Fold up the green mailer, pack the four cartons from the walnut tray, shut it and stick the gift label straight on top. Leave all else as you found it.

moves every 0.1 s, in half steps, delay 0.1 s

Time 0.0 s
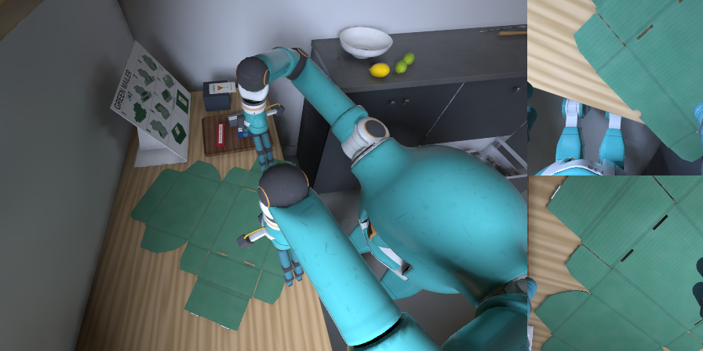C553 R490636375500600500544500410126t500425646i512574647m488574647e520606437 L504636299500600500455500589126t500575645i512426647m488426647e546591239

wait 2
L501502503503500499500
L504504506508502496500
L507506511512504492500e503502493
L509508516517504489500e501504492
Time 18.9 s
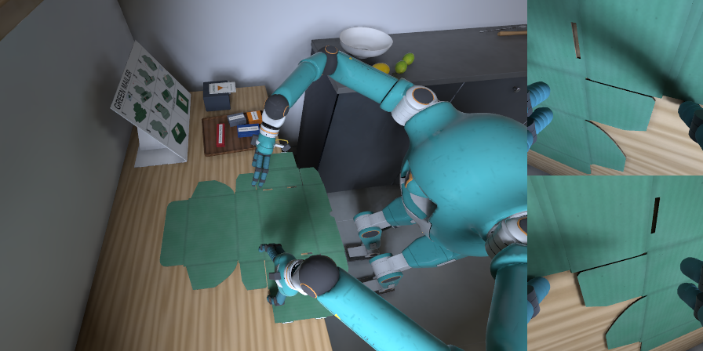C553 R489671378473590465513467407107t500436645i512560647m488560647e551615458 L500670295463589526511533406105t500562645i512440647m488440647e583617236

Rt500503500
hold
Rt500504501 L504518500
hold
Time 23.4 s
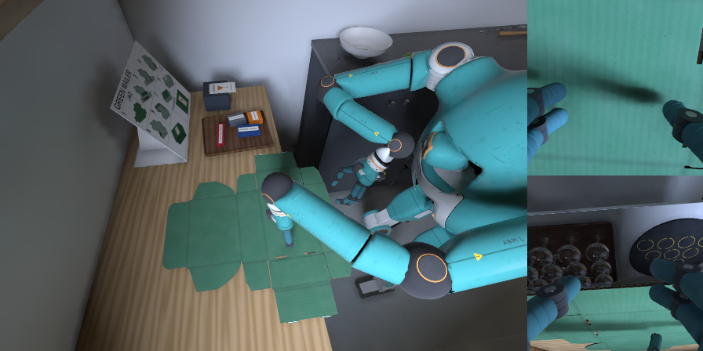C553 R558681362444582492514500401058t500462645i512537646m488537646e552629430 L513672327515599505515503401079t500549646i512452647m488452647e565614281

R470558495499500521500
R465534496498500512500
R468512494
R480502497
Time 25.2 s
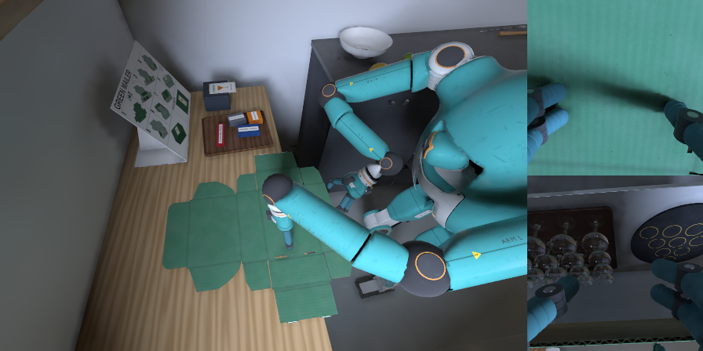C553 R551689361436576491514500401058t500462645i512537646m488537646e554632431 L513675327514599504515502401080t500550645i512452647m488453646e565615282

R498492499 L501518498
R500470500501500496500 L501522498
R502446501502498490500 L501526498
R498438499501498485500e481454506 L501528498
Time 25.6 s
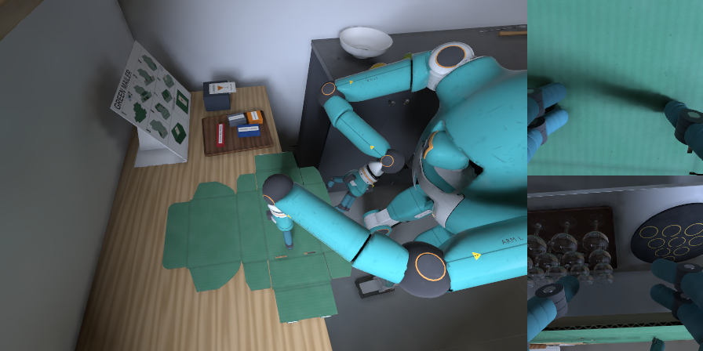C553 R552682361440580491515500401059t500461645i512537646m488537646e553629432 L513675327514599505515502401080t500550645i512452647m488453646e565615282

R490440498502500484500 L501530498t500497501m500499501
R478442496503502482500 L499532497
R468442494503502480500m500501500 Lt500496501
R460446494501500479500
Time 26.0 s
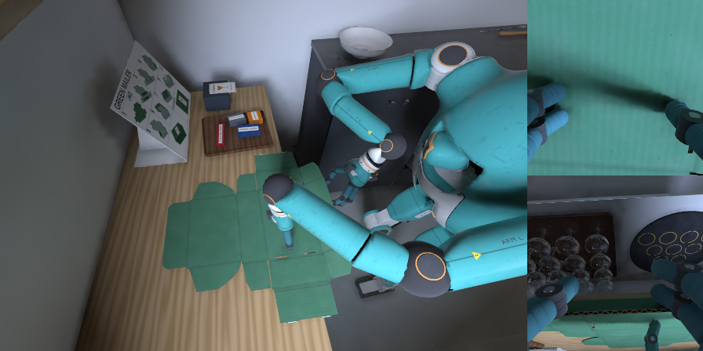C553 R550672361450586494515501401059t500461645i512537646m488537647e549619433 L513675327513599504515502401080t500550645i512452647m488453646e565615282

R452452491501500481500 Lm500498502
R448462491499502485500
R446472491500502487500 Lt500495502
R443482492501502492500
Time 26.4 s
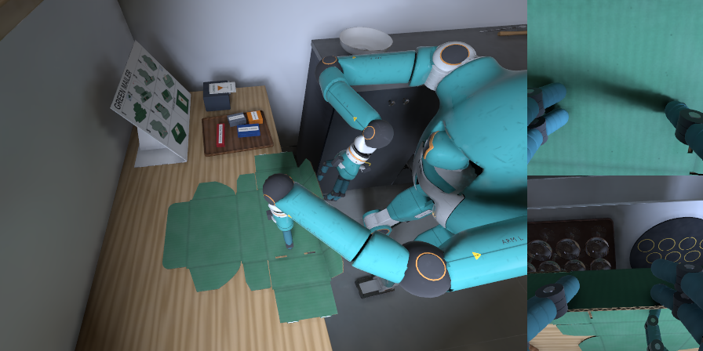C553 R541664359461592495515501401059t500461645i512537646m488538647e548611436 L513675327513599505515503401080t500550645i512452647m488453646e565615282

R439492492500502496500 Lt500495502
R439500492 L501534498t500495501m500497501
R441508493
R445518494499500504500 Lt500494501
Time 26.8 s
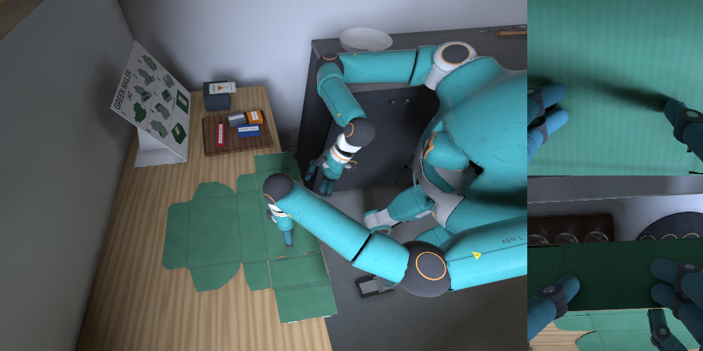C553 R530663358463593495515501401059t500461645i512537646m488538646e548610435 L512675327513599504515502401080t500549646i512452647m488453647e565615282

R452524497
R460524500498502506500
R470524500498502506500 L501534498t500495500
R476524502500502506500m500500501
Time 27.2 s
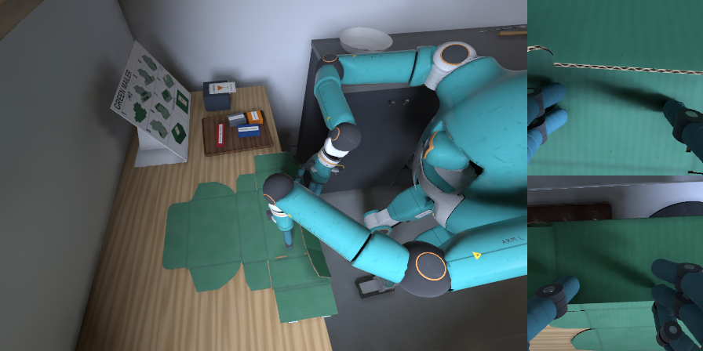C553 R524667357460591493516499401059t500461645i512537646m488537645e548612436 L512675327513599504516502401079t500549646i512452647m488452646e565615282

R478524502500504504500 L501534498503502497500t500495500
R480522503
L502536501
Lm500499502
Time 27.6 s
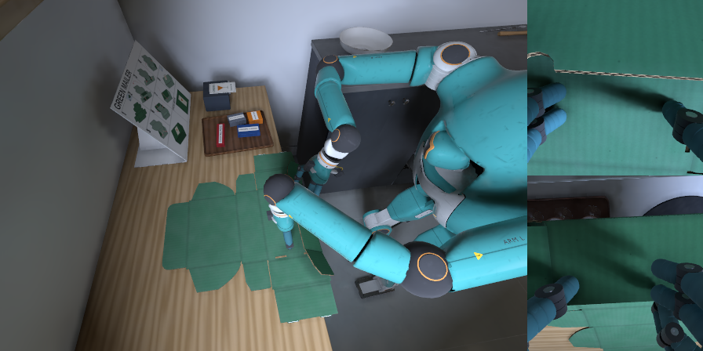C553 R524668357458591492517499401059t500461645i512537646m488537645e549613436 L512675327512599504516502401079t500548645i512452647m488451647e565615281

Rm500501503 Lt500496501m500500501
R483516504t500496500i500504500m500505503
R493498506m500506503 Lm500500501
R504480506503506497500m500507503e496480494
R514466497503512482500t500499500m500506502
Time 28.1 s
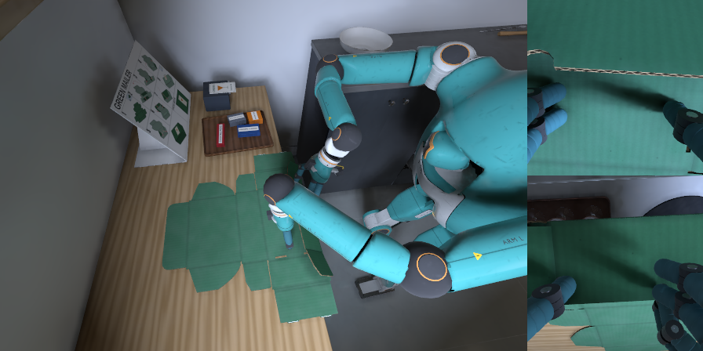C553 R525664358460591493515499401066t500458645i512541646m488542648e548611437 L512675327513599504516502401079t500549645i512452647m488452646e565615281

R519460488502520467500
R518460481502524456500m500502500 L501536498
R510462480502522454500m500501499
R499468487500512470500m500499499
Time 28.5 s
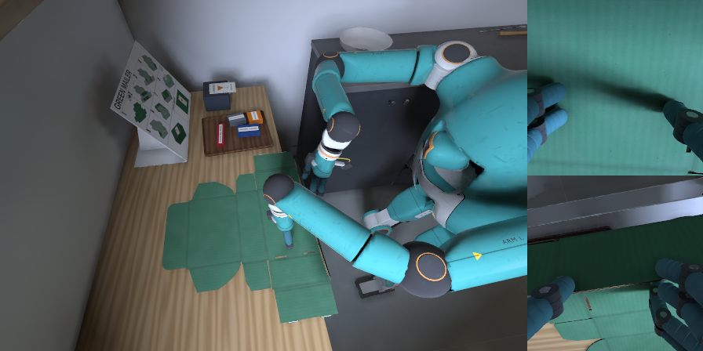C553 R530655354488599498499497400068t500458645i512541646m488544648e546606430 L512675327513599504516502401079t500549645i512452647m488452646e565615282

R486478493500504489500m500497498 L500528494t500498501i500497500m500497501
R472510496 L494500476
R466544494 L487470455504502500500t500493501i500505500m500505501
R484578496 L478454438518498509500t500490500i500511500m500511500
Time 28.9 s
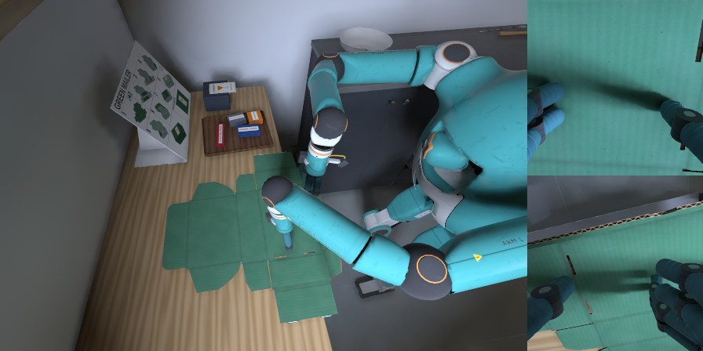C553 R525658353490600498498497400066t500458645i512541646m488541647e546607428 L511672322514599505515503401078t500546646i512451647m488450647e566614278

R506588500 L475456431529496519500t500491499i500511500
R518576503 L474472422534494523500t500493499i500512500m500510499
R516550502 L466476419536494524500i500505500m500510500
R510536502 L462482418537494522500t500496500i500505500m500505500
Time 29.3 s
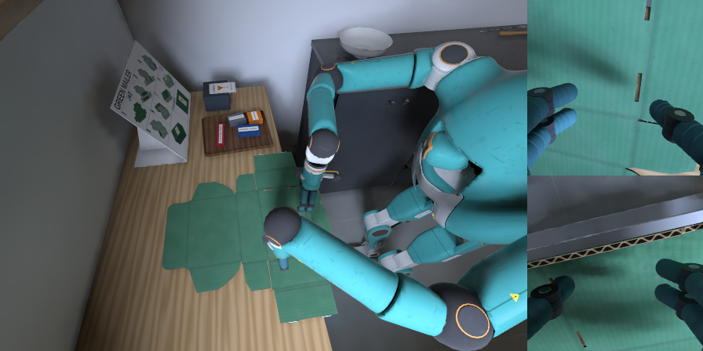C553 R528672354490599498498498400066t500458645i512541646m488541646e548615429 L504664307497596528517528406055t500536645i512464647m488463647e574615259

R504528501 L463486422535494521500i500504500m500505500
R501522503 L466490432534494523500t500493499i500506499m500504499e536516454
R500518500 L469496441532492523500t500484496i500513497m500512497
R500514500 L474502454527494519500t500495499i500504499m500504499
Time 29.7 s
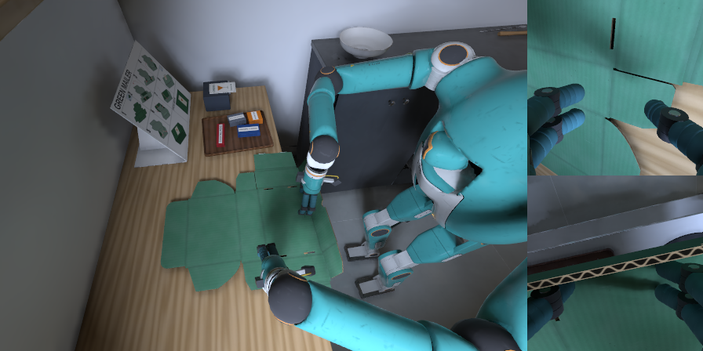C553 R528676354489599498498497400066t500458645i512541646m488541646e548617429 L497661292480584551514554417041t500529644i512471646m488470646e581618249

L479510471519496513500t500504501i500498501m500498501
Rm500501501 L482524480510498508500
L483538487i500496501
Rt500501501 L486550491
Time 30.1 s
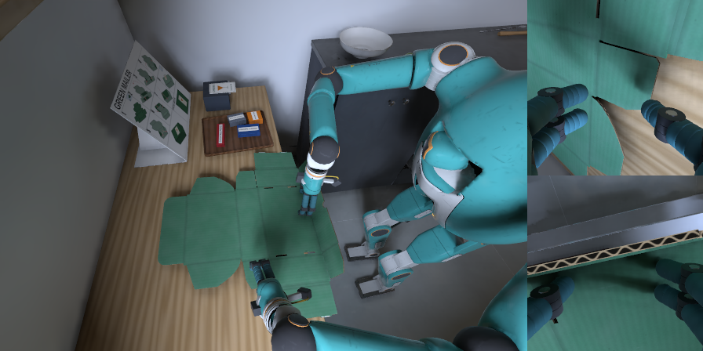C553 R528676354489599497498497400066t500457645i512541646m488540646e548617429 L492665287474577558511562422045t500532645i512469647m488469647e582622250

L491554495
L497536497
L498514499
Lt500503501
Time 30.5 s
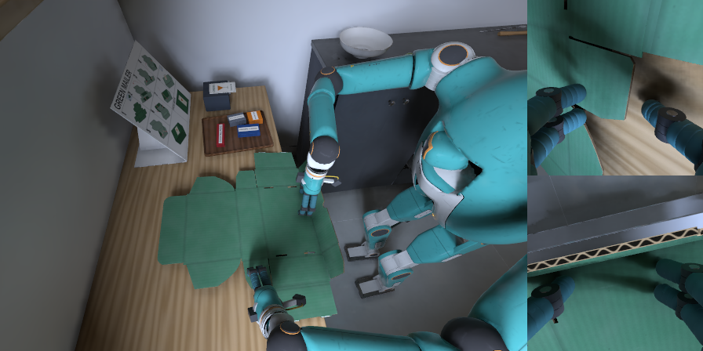C553 R528676354489599497498497400066t500458646i512541646m488541646e548617429 L491671287473577558511562422044t500530645i512469647m488468647e581624253

Lt500504501
Rm500502501 L499504504t500505501
Rt500501500 L496502516
L496498528501500498500t500506501
L495496537
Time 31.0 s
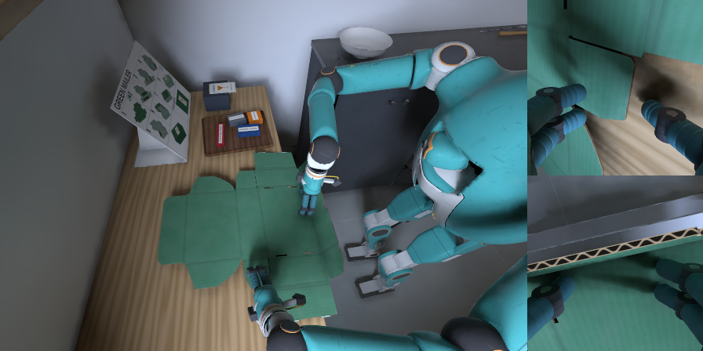C553 R528676354489599497498497400066t500458646i512541646m488540647e548617429 L491671288474577558511562422046t500531645i512469647m488468647e581624253

R497506501t500498500i500503500m500505501 L494496534499498497500t500504501
R491486501 L495498519
R484466498501498498500i500501500e493474495 L498498506500500500500
R481464495497490501500m500501499e494472500
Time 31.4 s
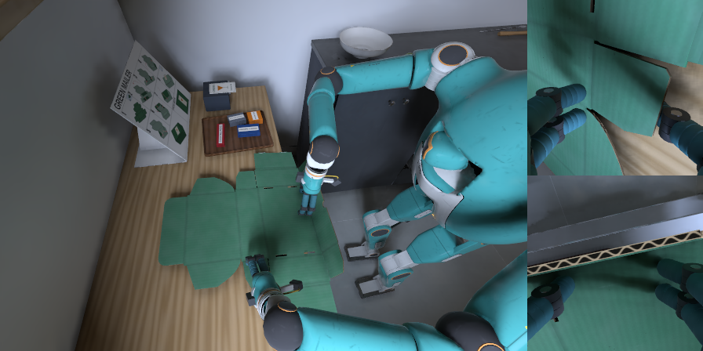C553 R526673353490599497499497400070t500456646i512543646m488545648e547615428 L490670294474578557513561422050t500536646i512469647m488468647e580624255

R483476494496478505500t500503500i500497500m500497499 L500500500t500499500
R485490488493462508500
R487494478488450508500t500505500i500495500m500495500
R490498471488444508500m500495500 Lt500498500
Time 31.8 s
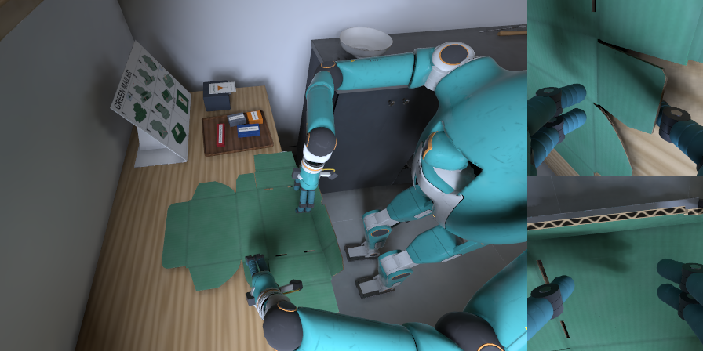C553 R523669351487599491520494402066t500458646i512541646m488542647e547613430 L490670294474578557512561422050t500535646i512469647m488468647e580624255

R491500462488442510500t500503499m500497500 Lt500498499
R490500458488442510500t500512498i500491499m500491499 Lt500497499
R489500455486442510500t500505500i500495500m500495500
R489500455486442510500t500503500i500496500m500495500
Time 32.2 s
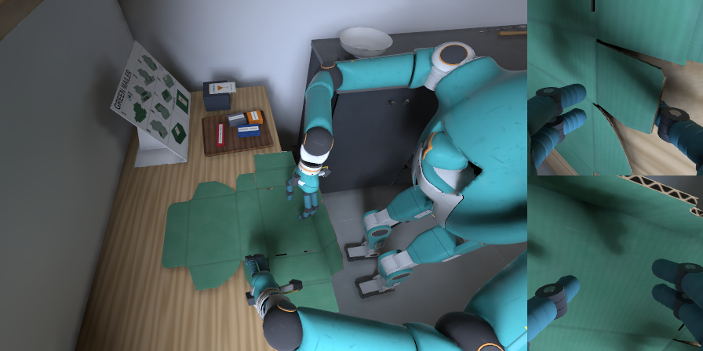C553 R521669343487596476559488420052t500466645i512534646m488536646e547614429 L490670294474578557512561422048t500533645i512469647m488468647e580624255

R490502458487444512500t500503500i500497500m500497500
R487500465487444512500t500512498i500491499m500491499
R485500471488444510500t500504500i500496500m500495500
R482502480490452509500t500502500m500498500 Lt500499500
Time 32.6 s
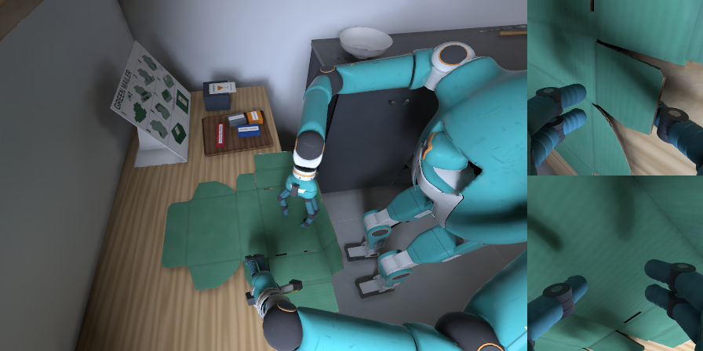C553 R518669333494592461590488458036t500474644i512527646m488528646e547616426 L490670294474578557512561422047t500533645i512469647m488468647e580624255

R478508490491464507500t500505499i500495499m500495499
R476520495494480504500t500498501i500500501m500500501
R478528496 Lt500499500
R488520498m500502501
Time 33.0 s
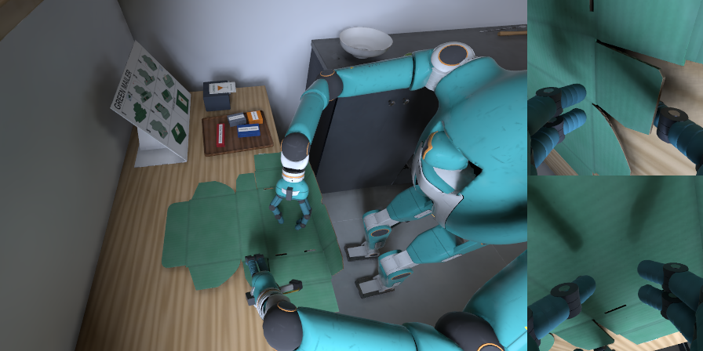C553 R513672331498590457596489474037t500473645i512527646m488527647e548619424 L490670294474578557512561422047t500533645i512469647m488468647e580624255

Ri500501500e499494497
hold
Rt500499500
hold
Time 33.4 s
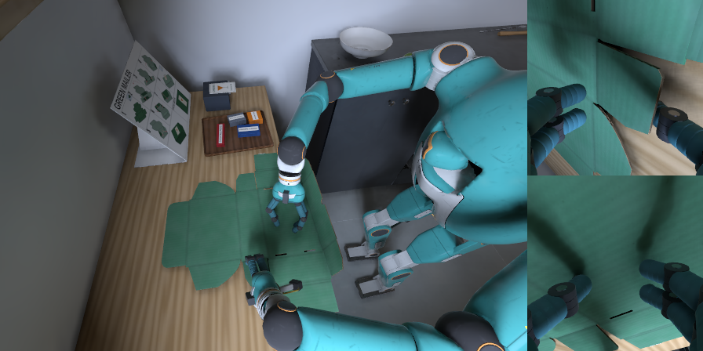C553 R513673331498590457596490474039t500472645i512528647m488528647e548618424 L490670294474578557512561422047t500532645i512469647m488468647e580624255

hold
R500504500
R498510499
R500516500t500499500
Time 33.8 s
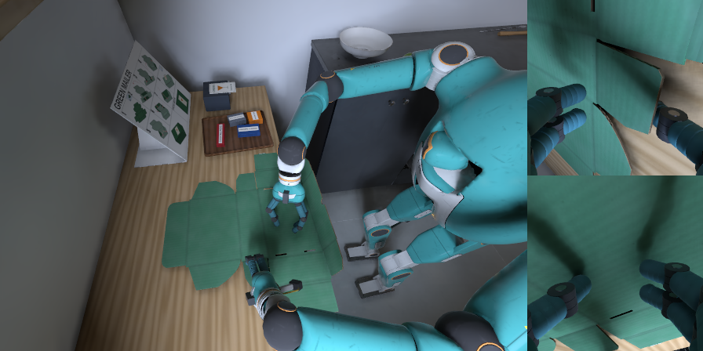C553 R513674331498590457596490474039t500472645i512528647m488528647e548618423 L490670294474578557512561422047t500532645i512469647m488468647e580624255

R500516500
R500516500
R502520501t500498501
R502522501
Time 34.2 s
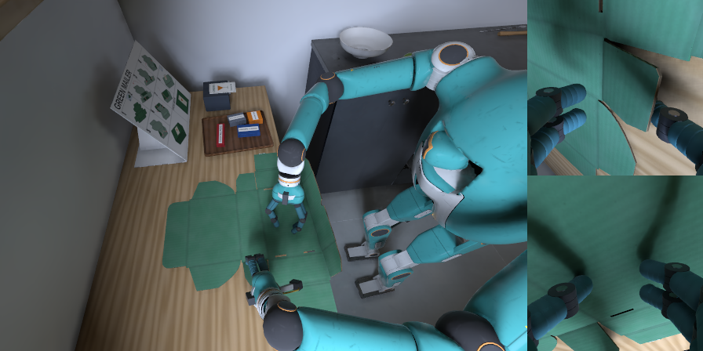C553 R512675331497590456596491474038t500473644i512528646m488528647e548619423 L490670294474578557512561422047t500533645i512469647m488468647e580624255

Rt500496502 Lt500500501
Lt500500501
Rt500495502 Lt500499500
R504522500 Lt500499499
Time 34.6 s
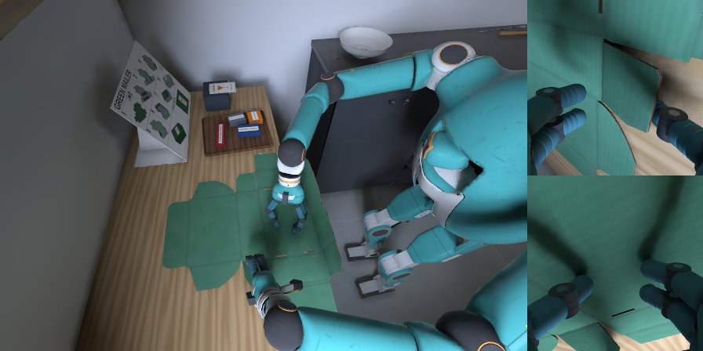C553 R512675331497590456596491474038t500474644i512529646m488528647e548619424 L490670294474578557512561422048t500533646i512469647m488468647e580624255

R504524500t500494503i500499501 Lt500498499i500503500m500503500
R504528500t500494503 L497490507496500500500i500505500m500506500
R502532501t500493503i500499501 L496480516489500500500t500499500i500505500
R503534499 L497476520487498501500t500495499i500502499m500503499
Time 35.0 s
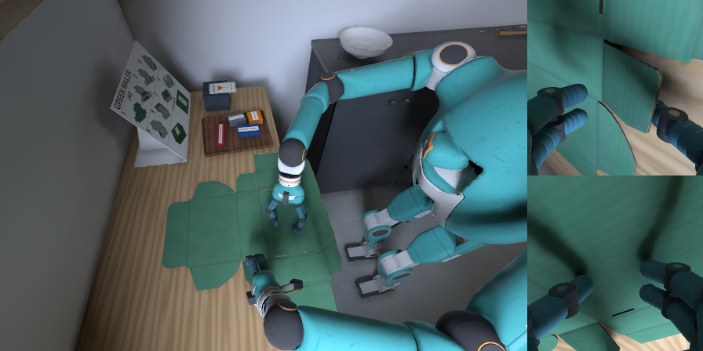C553 R512675331496590456596491473038t500473645i512528646m488528647e548619424 L490669295474579555512559420044t500533646i512472647m488472647e579623255

R503536499 L497482520485498501500t500487497i500506498m500506498
Rt500492503 L495488519482500497500t500481495i500511497m500510497
Rt500491503 L493490519478500496500t500481494i500513496m500512496
Ri500498501 L494492517476500495500t500488496i500508498m500508498
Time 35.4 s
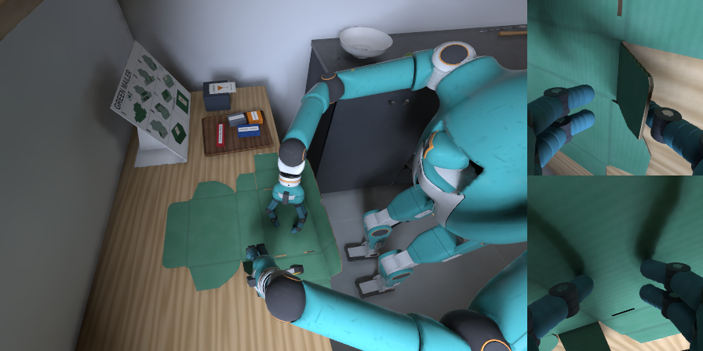C553 R512675331496590456596491473038t500474645i512528647m488528647e548619424 L490665300474587542513547412019t500517642i512482644m488481644e577619256

Rt500490503 L494494515476500495500i500504499e479470518
L494496515474500497500t500499500i500501500m500501500
Rt500489503 L494498515469500497500t500497498i500502499m500502499
Rt500489502 L494500517467500496500t500494498i500506499m500506499
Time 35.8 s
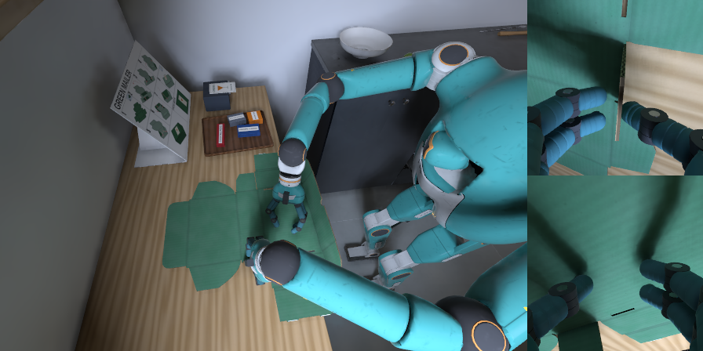C553 R512675331496590456596491473038t500473645i512528647m488528647e548619424 L490664302476593527514531406011t500513640i512485643m488485643e572613261

L492500516465500496500t500488496i500511497m500511497
Rt500489502 L491502514463500495500i500509498
Rt500489503 L491502514463500495500t500491497i500508498m500508498
L493502508475500497500t500491497i500508498m500508498
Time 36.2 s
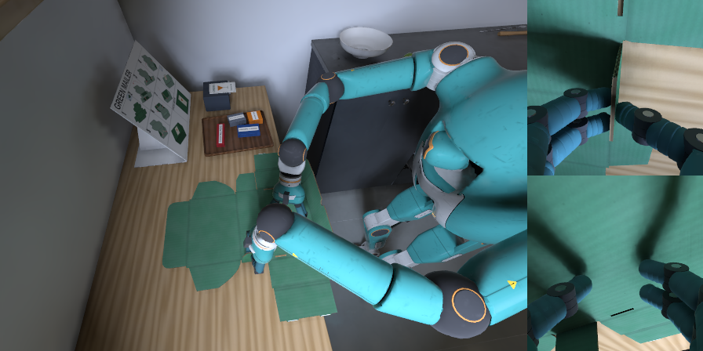C553 R513675331496590456596491474038t500472645i512527647m488528647e548619423 L489664305480598498515501401000t500507639i512492642m488491642e567609272

Rt500489503 L493502502489500500500t500490497
R500538500 Li500509497m500509497
Rt500488502 Lt500489495i500510497m500510497
Ri500500501 Lt500488494m500511496
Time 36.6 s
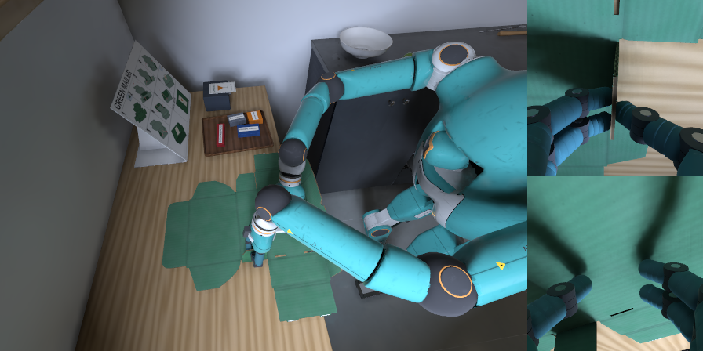C553 R513675331496590456596491474039t500472645i512527647m488528647e548619424 L489663306479598493515496401000t500507641i512492643m488492644e566608274

Li500511496
R500538500 Lt500487494m500511496
Ri500501501 L498502499497498501500
L504498501493496502500
Rt500489503i500502501 L511494506490496503500t500486493i500512495m500512495
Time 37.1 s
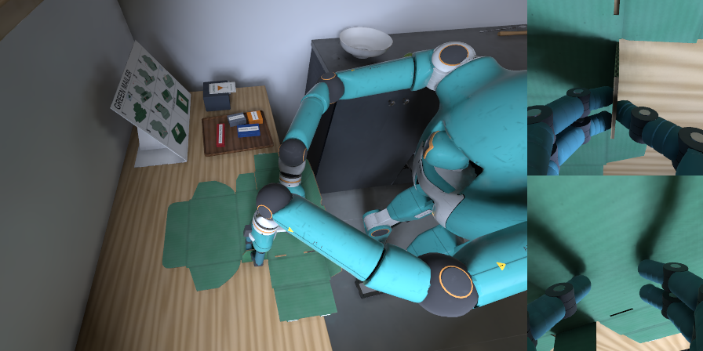C553 R513675331496590456596491474039t500472645i512527646m488528647e548619424 L490663306478597491516494401000t500507642i512492644m488492644e566608273

L516492508489494507500
L524492511488492510500
Ri500502501 L527492512486490516500t500484492i500513495m500513495
L531494514487488517500
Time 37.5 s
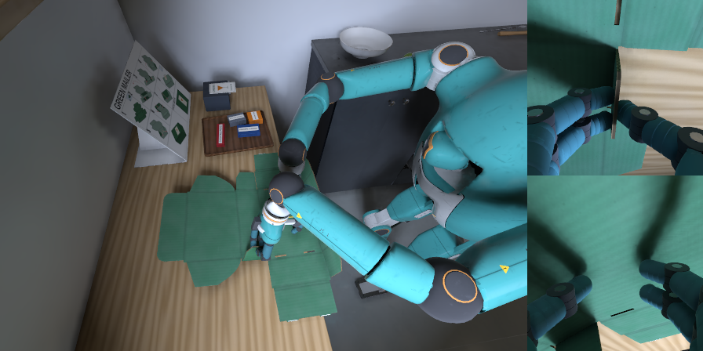C553 R512675331496590456596491474038t500472645i512528646m488528647e548619424 L494661308471593480522486404000t500507642i512493644m488492644e567607271

L533498514491486518500
L535502515497484518500t500482490i500513494m500514494
L534506517501484520500e508506484
L531508514508482518500
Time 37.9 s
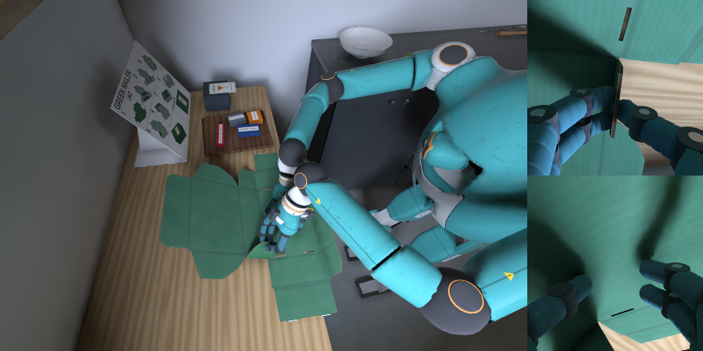C553 R512675331496590456596491473038t500472645i512528646m488528647e548619424 L501660311459587472535487407000t500508643i512494645m488492645e569609267

L529510513518482515500
L527512514525484514500
Rt500488504 L523514513529484513500
L521516512532486512500
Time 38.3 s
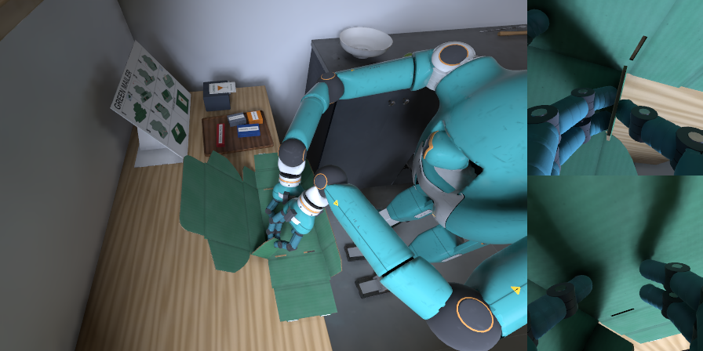C553 R512675331496590456596491473038t500473645i512528646m488528647e548619424 L505662314451585480546506412000t500508643i512495645m488491645e572613261

L520518510534488513500
L519520507532490512500
L518522504526492510500t500481489i500511494m500517492
L513526505516496504500
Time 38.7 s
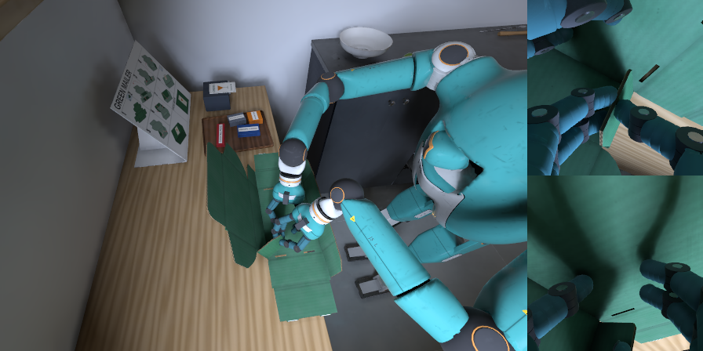C553 R512675331495590456596492473038t500473645i512528646m488528647e548619424 L509664315443582493551529419000t500506643i512494645m488490646e579619254

Rt500487503 L511530504
L507526503503500497500t500484490i500513493m500519491
hold
Lt500486492i500515492
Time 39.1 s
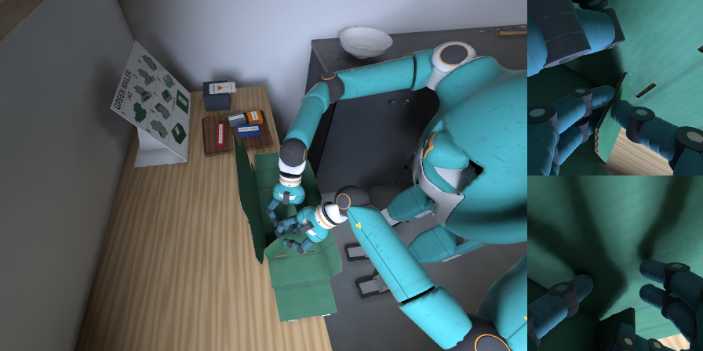C553 R512675331495590456596492473038t500473645i512528646m488528647e548619424 L511667316442582495551531420000t500504641i512492646m488490646e580621253

Rt500487502
hold
L498516499
L498520499
Ri500502502 L499524497
R500540500 L499524497
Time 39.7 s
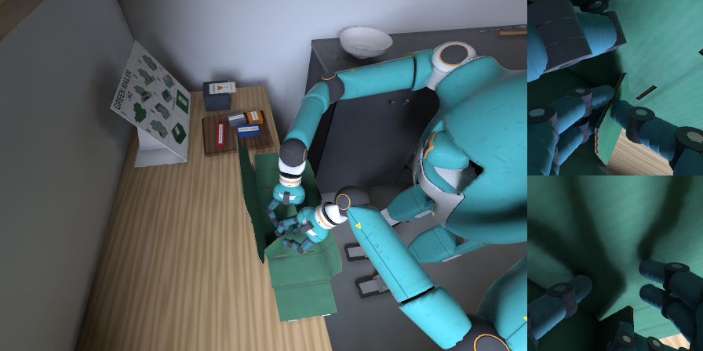C553 R513675331496590456596492473039t500472645i512527646m488528647e548619424 L511668316442582496551532420000t500504641i512492646m488490646e580622253

L497522497
L496522494t500488494i500517491
Rt500489503i500503502 L496522494
hold
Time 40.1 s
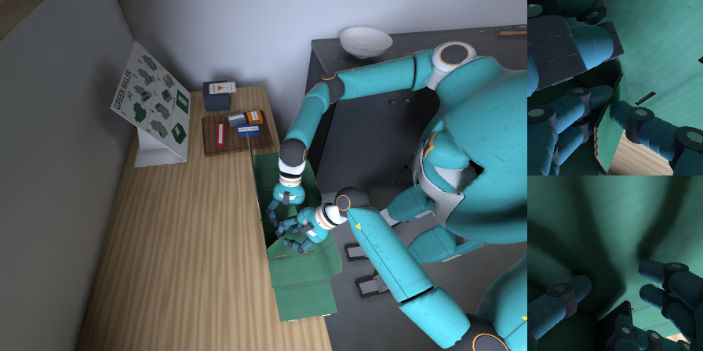C553 R513675331496590456596491474039t500472645i512527646m488528647e548619423 L511669317442582496551532420000t500504640i512491646m488490645e580623253

hold
hold
Ri500504502
Rt500489503 L494522493t500489495i500519490
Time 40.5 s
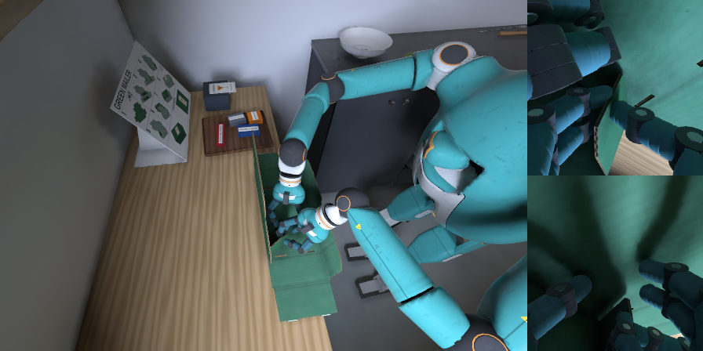C553 R513675331496590456596491474039t500472645i512527647m488528647e548619423 L511670317442582496551532420000t500504640i512491646m488490645e580623253

L494524493
L493526491
hold
Rt500490503 L493522491
